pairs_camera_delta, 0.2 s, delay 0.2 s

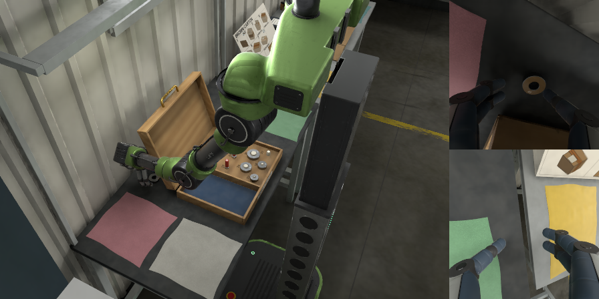R 284 -358 2098, -2 37 93, 44 -83 34, 59, tips 0 -39 145, 12 38 147, -12 38 147. L -316 114 1700, 21 68 71, 14 -74 66, 61, tips 0 40 145, 12 -39 147, -12 -38 147. Base. Camera 1357, 0 -69 -73

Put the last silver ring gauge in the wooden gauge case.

R: position x=+0 y=+1 z=-1 rotation rx=+0.0 ry=+0.1 rz=+0.6 grip=+1 thumb thumb_x=+0 thumb_y=+0 thumb_z=+0 index index_x=+0 index_y=+0 index_z=+0 middle middle_x=+0 middle_y=+0 middle_z=+0 | L: position x=+0 y=-1 z=+1 rotation rx=+0.1 ry=+0.0 rz=+0.0 index index_x=+0 index_y=+0 index_z=+0 middle middle_x=+0 middle_y=+0 middle_z=+0 | base forward=+0 left=+0 turn_left=+0.0
